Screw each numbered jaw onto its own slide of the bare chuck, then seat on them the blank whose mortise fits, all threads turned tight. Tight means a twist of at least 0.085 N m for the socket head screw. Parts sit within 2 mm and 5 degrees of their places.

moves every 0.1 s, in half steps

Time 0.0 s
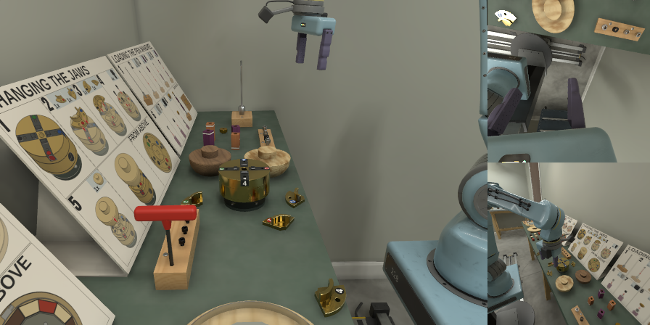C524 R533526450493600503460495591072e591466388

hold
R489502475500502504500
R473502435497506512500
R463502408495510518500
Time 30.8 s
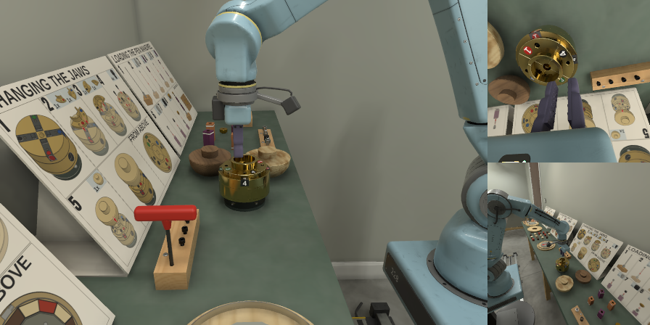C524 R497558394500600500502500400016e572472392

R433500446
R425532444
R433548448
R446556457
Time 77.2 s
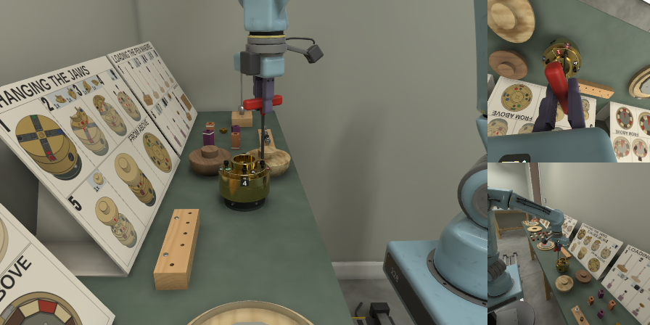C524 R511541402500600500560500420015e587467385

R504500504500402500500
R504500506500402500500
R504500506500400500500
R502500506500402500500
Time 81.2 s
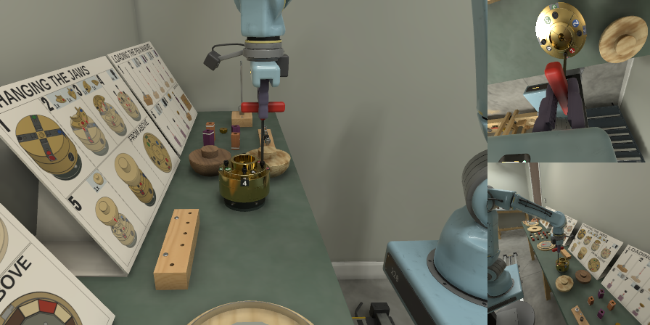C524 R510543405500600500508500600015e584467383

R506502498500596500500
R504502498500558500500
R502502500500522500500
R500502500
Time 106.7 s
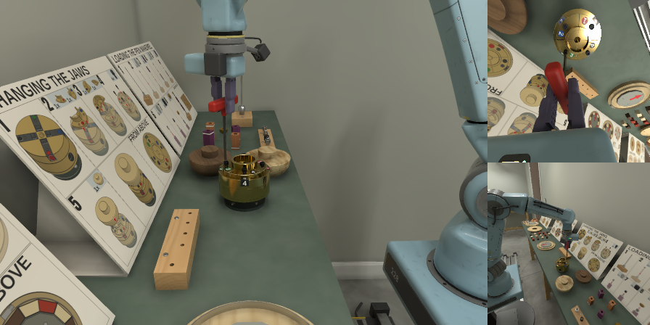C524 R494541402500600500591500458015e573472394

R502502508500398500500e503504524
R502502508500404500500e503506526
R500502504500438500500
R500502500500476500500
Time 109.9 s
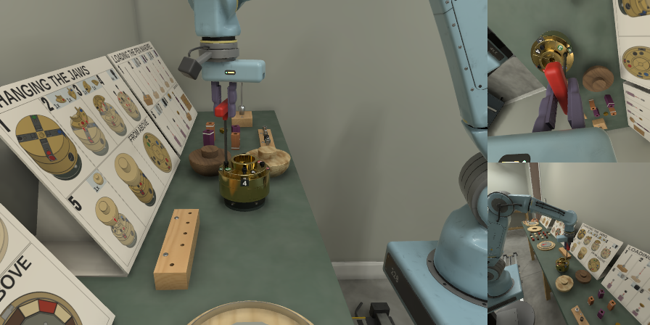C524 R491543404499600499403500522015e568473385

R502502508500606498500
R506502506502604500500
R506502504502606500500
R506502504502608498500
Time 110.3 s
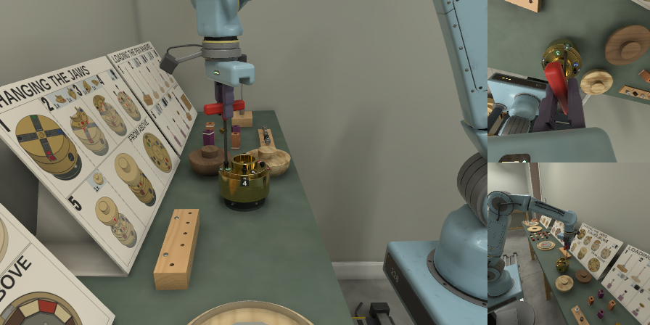C524 R492543405500600500457500590015e568472382

R506502504500606498500
R508502502500604500500
R508502500502604500500e504496492
R506502498502594498500
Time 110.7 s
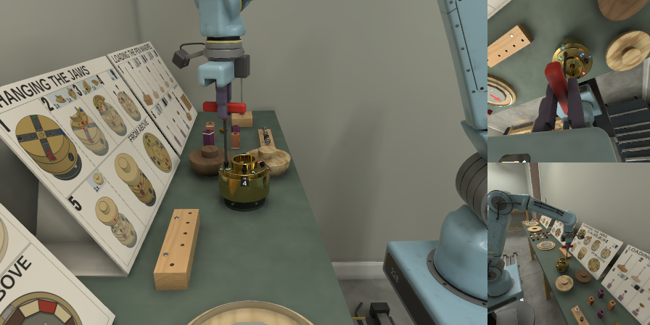C524 R493543405500600500533500595015e568472380

R504502500500560500500
hold
hold
R500502500502500498500
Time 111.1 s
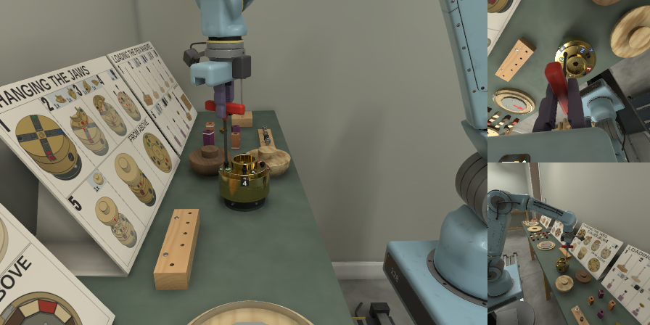C524 R493543405500600499548501587015e568472379

hold
hold
R500494502500494500500
R500490502500482500500
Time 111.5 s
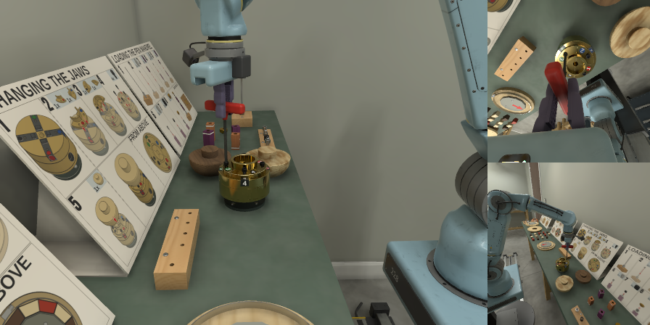C524 R493543405500600500546501589015e568472379

R498488502500448500500
R494494500500416500500
R492498500500400500500
R494498500500398500500
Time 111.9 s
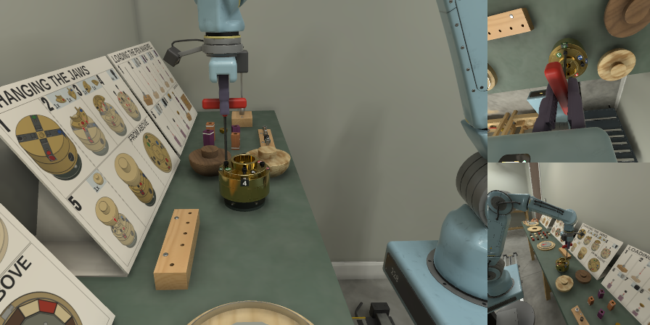C524 R492541405500600500485500599015e568472381

R494498498500398500500
R494500496500396500500
R494500496500394500500
R496500496500394500500
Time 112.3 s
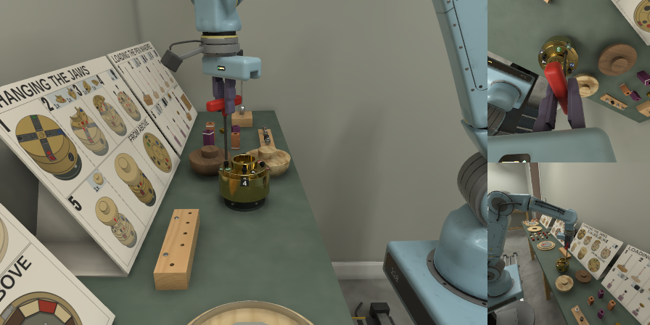C524 R491541404500600500420500560015e568472383

R496500494500392500500
R498500494502392500500
R498500494502392500500e505500516
R500498492500394500500
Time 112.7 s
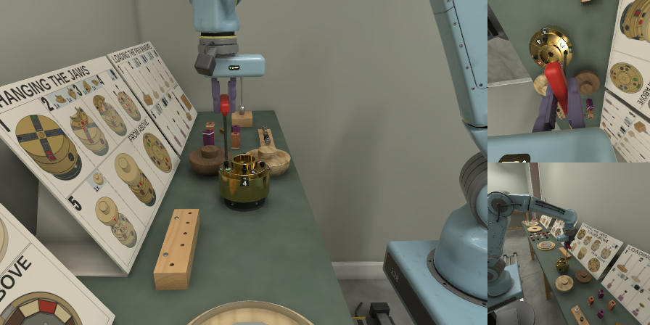C524 R491541403500600500401500484015e569472386

R502500494500394500500
R504500492500392500500
R504500494500394500500
R504500496500394500500
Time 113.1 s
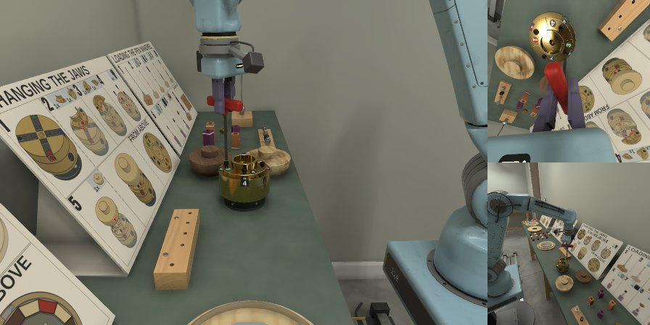C524 R491541402500600500443500418015e570472388

R506500496500396500500
R506498498500398500500
R506498500500396500500
R506500500500396500500
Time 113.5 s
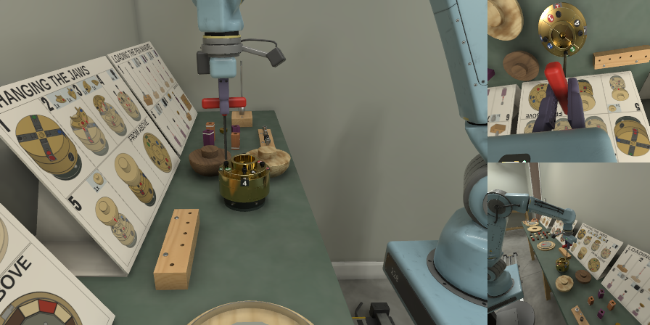C524 R493541401500600500517500401015e571472390

R506500502500398500500
R506500502500398502500e509500518
R506500504500398502500
R506500506500398500500
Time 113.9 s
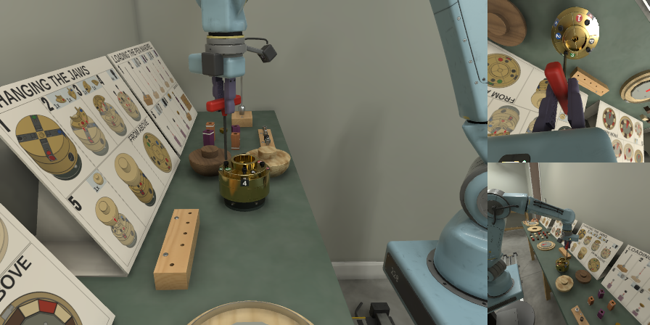C524 R494541402500600500581500441015e573472393

R504500504500398500500
R502502506500398500500
R502502506500404500500
R500502504500436500500
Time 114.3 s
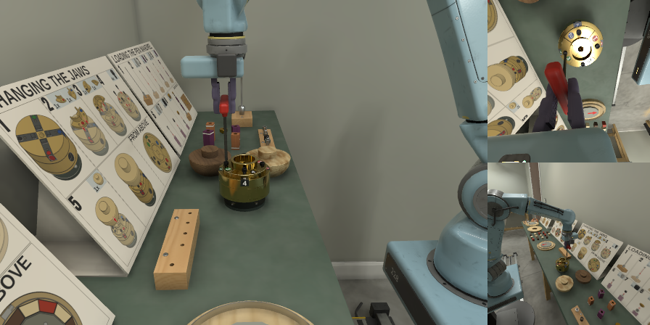C524 R494542403500600500600500509015e574472396

hold
hold
R500500500500500500500
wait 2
R498506500
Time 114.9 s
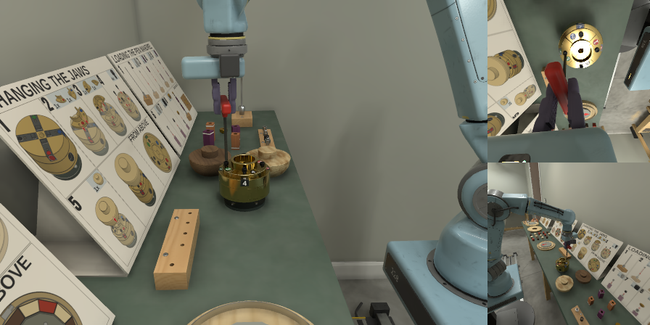C524 R494542403500600500599500514015e574473397

R498512500
R498510500500510500500
R500504498500524500500
R500502496500554500500
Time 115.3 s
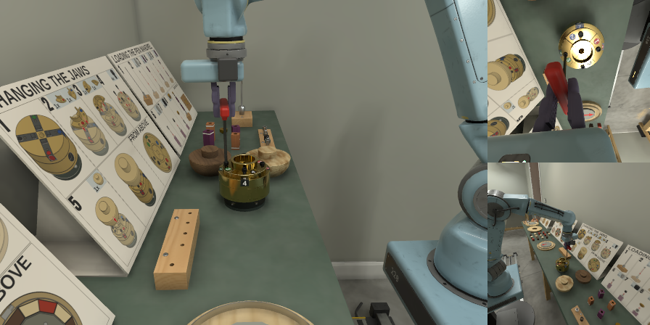C524 R494543403500600500600500505015e573473397

R498502496500584500500
R498502494500600500500
R496502494500602500500
R496502494500602500500
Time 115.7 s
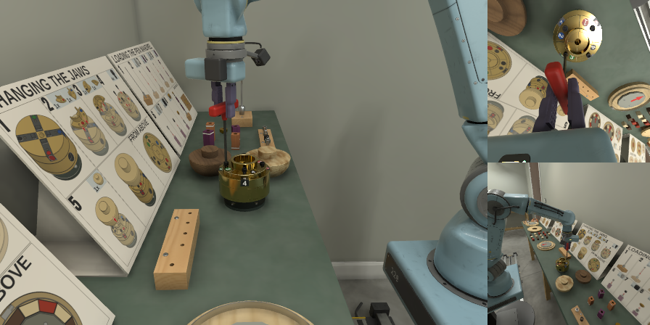C524 R494543402500600500581500441015e573472393

R494502496500602500500e494502492
R494502496500602500500
R492502498500602500500
R492502500500602500500
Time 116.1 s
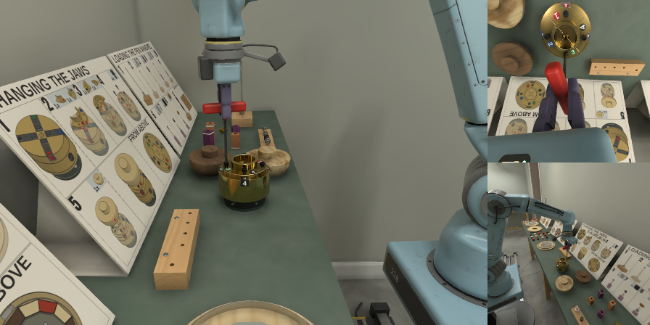C524 R493543401500600500517500401015e571472391

R492502502500602500500
R492502502500604500500
R492502504500604500500
R494502506500606500500
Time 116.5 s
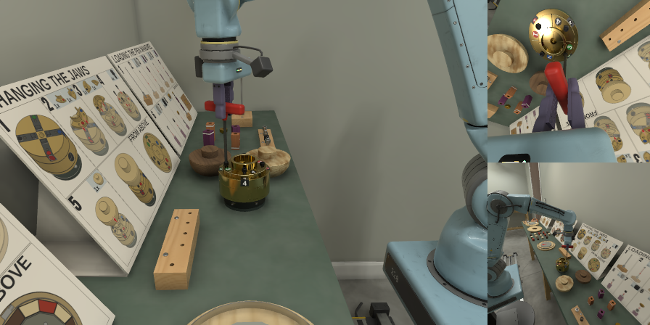C524 R491543402500600500443500418015e569473388

R496502506500606500500
R496502506500606500500
R498502508500606500500
R498502508500606500500
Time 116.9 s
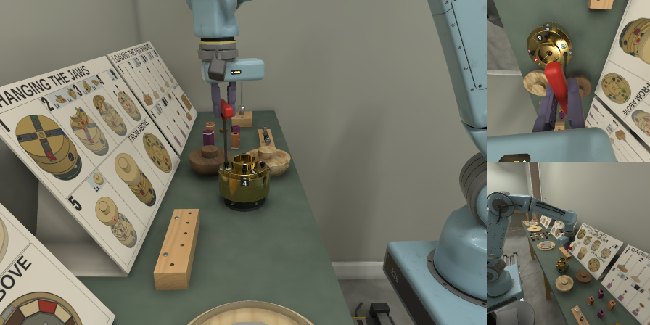C524 R491543403500600500401500483015e568473385

R500502508500606500500e498500496
R502502506500608500500
R504502506500606500500
R504502506502604500500
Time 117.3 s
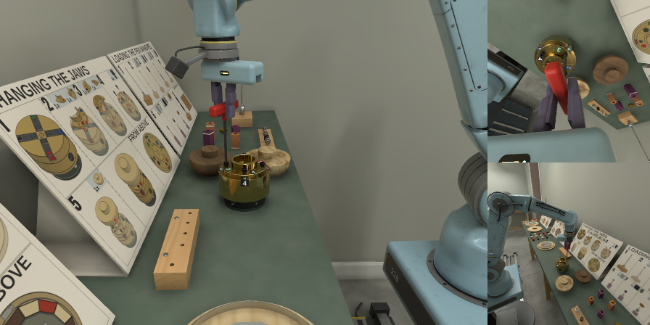C524 R491543404500600500419500558015e567473384

R504502504500608500500
R506502504500608500500
R506502502500604500500
R506502500502604500500
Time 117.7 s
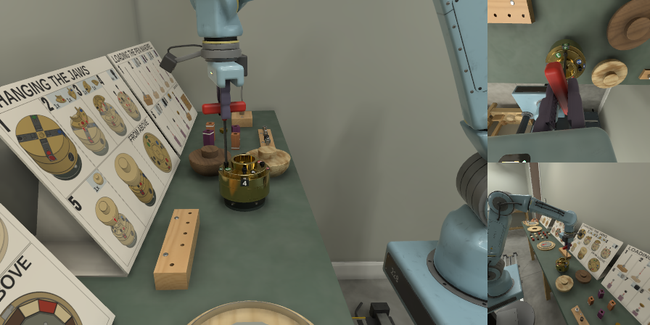C524 R492543405500600500485501599015e567473381

R506502498502608500500
R506502498500596500500
R504502500500558502500
hold
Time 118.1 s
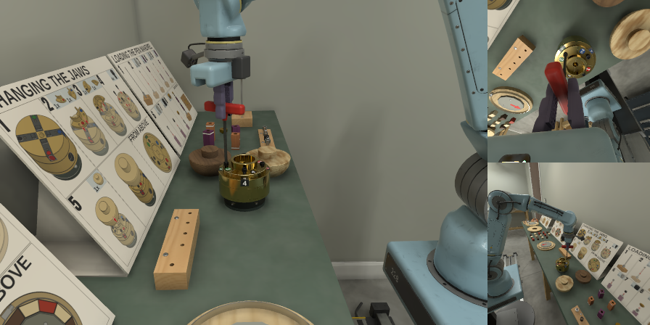C524 R493543405500600500547500588015e568472378

R500502500500502500500
hold
R500502500500500500500
R500500500
R498494500500494500500
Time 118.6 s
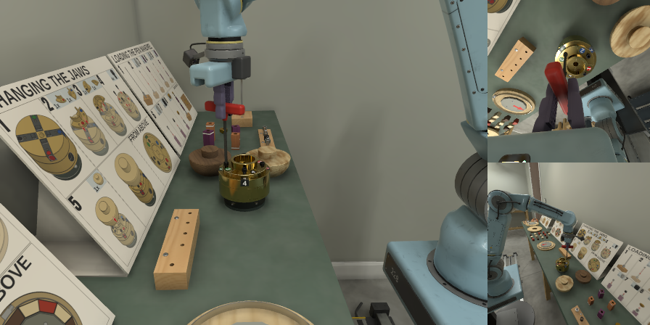C524 R493543405500600500549500587015e568472378

R498490500500480500500
R496490502500444500500
R494494502500412500500
R494496502500400500500
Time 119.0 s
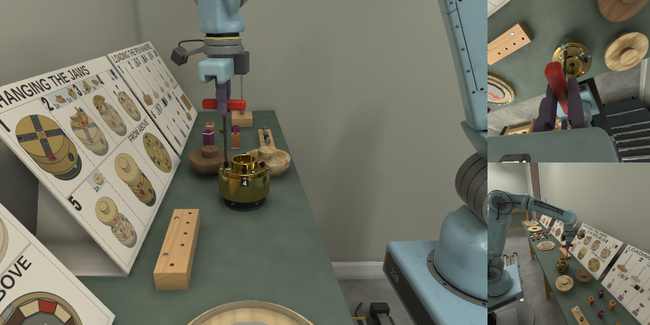C524 R492542405500600500512500599015e568472379

R494498500500398500500e501500518
R494500498500398500500
R494500498500396500500
R494500496500394500500
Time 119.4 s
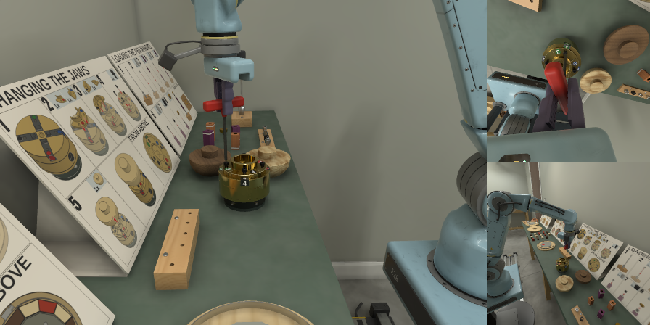C524 R491542405500600500439500579015e568472382

R496500494500394500500
R496500494500394500500
R498500494500394500500
R500500494500392500500
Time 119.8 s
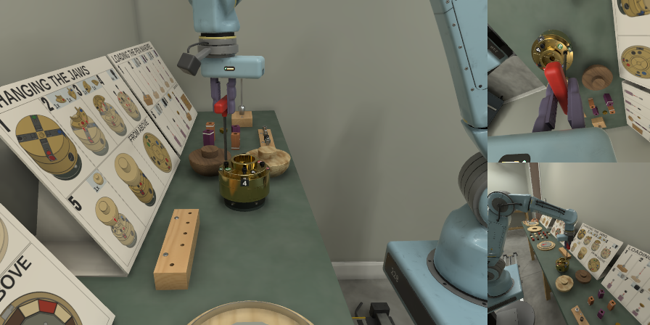C524 R491542403500600500401500511015e568472384

R500500492500394500500
R502498492500392500500
R504500494500392500500e507500516
R504500496500392500500
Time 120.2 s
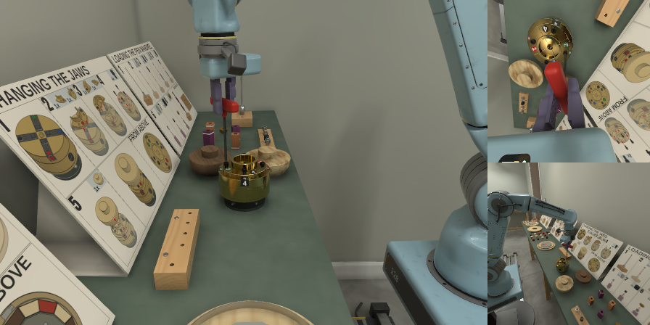C524 R491542402500600500423500436015e569472387

R506500498502394500500
R506500496500396500500
R506498496500398500500
R506500500500398500500
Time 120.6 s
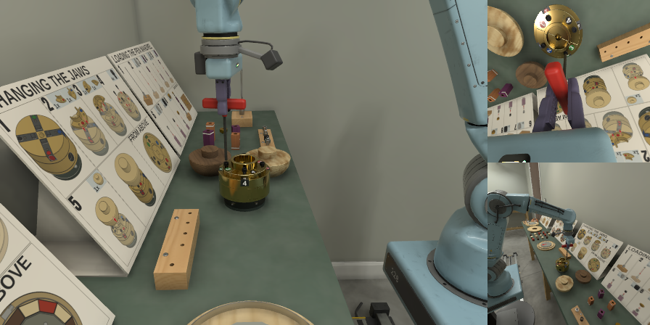C524 R492542401500600500490500400015e571472389

R506500500500398502500
R506498502500398502500
R506500502500398500500
R506500504500398500500
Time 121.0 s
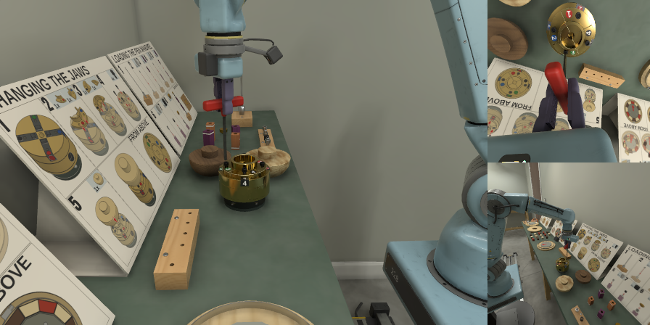C524 R493542402500600500563500422015e572472391

R504500506500398500500e507502520
R504500506500398500500
R502502506500398500500
R502502504500404500500
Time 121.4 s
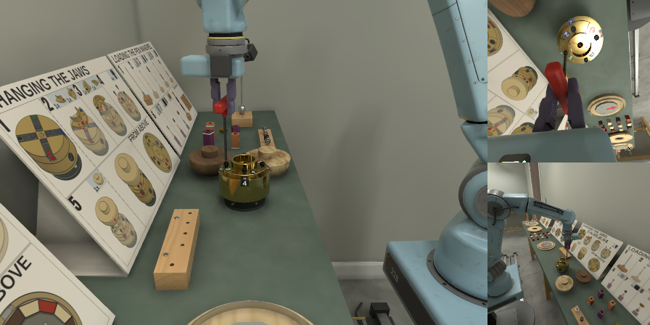C524 R494542403500600500599500487015e573472395

R500502504500440500500
R500502502500480500500
R500500500
hold
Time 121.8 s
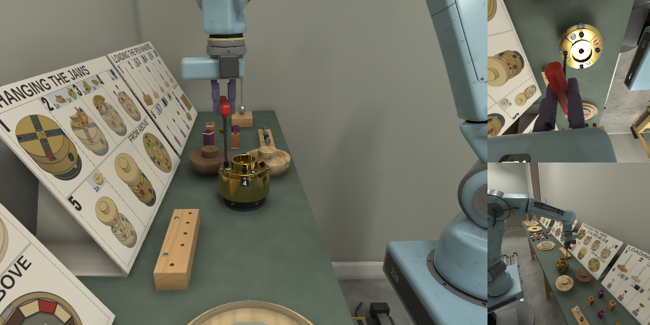C524 R494542403500600500599500514015e574473396

R500500500500500500500
R500506500
R500512500500502500500
R500508500500512500500
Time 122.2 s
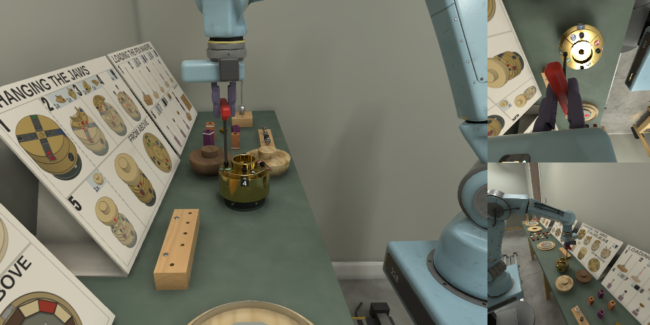C524 R494544403500600500599500512015e573473397

R500502498500526500500
R500500496500556500500
R500500494500586500500
R498500494500600500500
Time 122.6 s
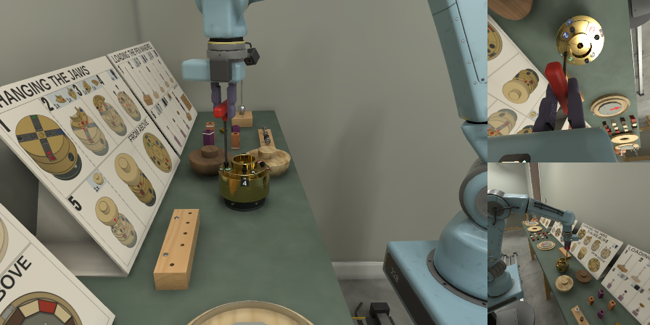C524 R494544402500600500593500464015e573472394

R496500494500602500500
R496500496500602500500
R494500496500602500500
R494500498500600500500
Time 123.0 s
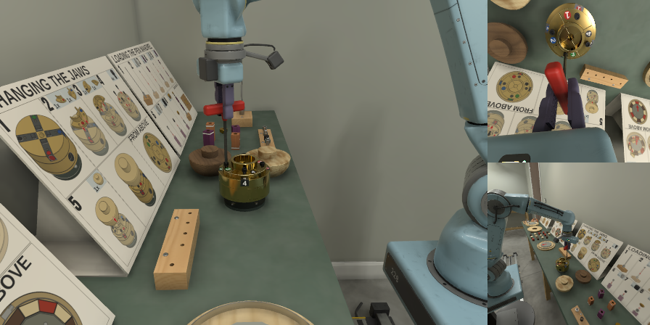C524 R493544401500600500543500410015e572472391

R492500498500602500500
R492500500500602500500
R492500502500602500500e492502498
R494500502500604500500
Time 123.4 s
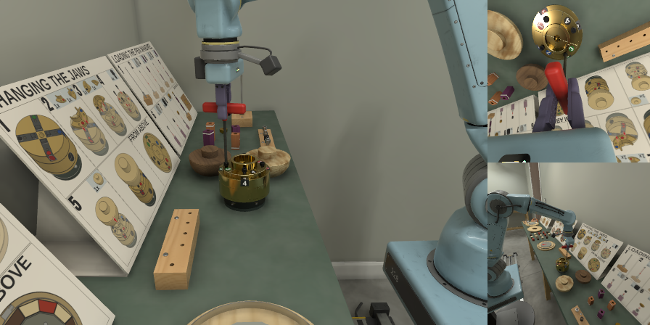C524 R492544401500600500468500405015e570472389

R494500504500604500500
R494500504500604500500
R496500506500606500500
R498500506500606500500
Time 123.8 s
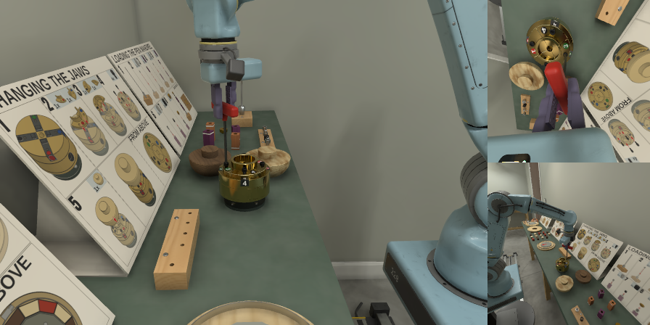C524 R491544402500600500410500456015e569473387

R498500508500608500500
R500500508500608500500
R500500508500606500500
R502500506502604500500
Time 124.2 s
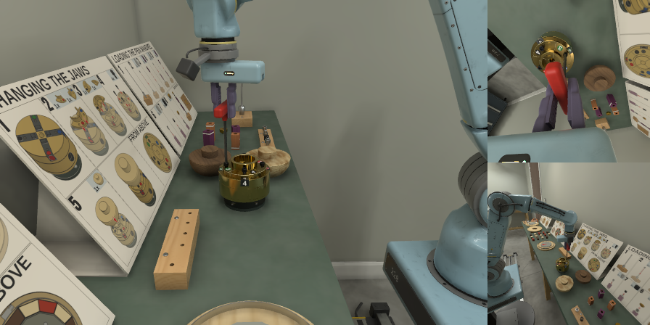C524 R491544404500600500406500534015e567473384

R504502506502604500500
R506502506500606500500
R506502506500606500500
R506502504500606500500
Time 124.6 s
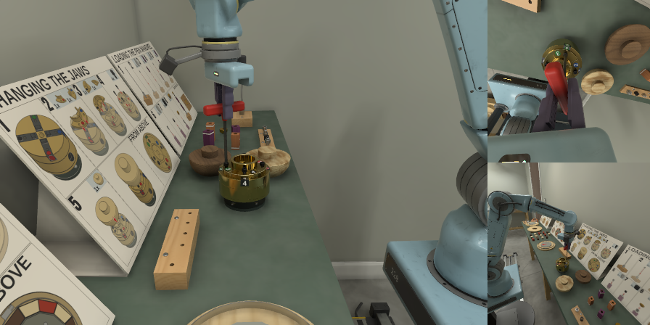C524 R492544405500600500458500591015e567472381

R506502502500606500500e502498492
R506502500500606500500
R506502498500606500500
R506500498502592500500
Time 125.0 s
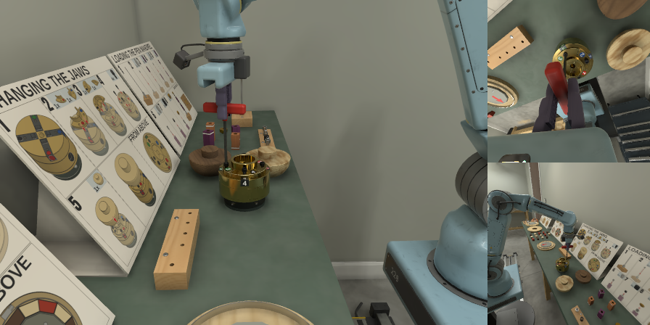C524 R493544405500600500535500594015e568472379

R504500498500554500500
hold
R500500500
R500500500500500498500
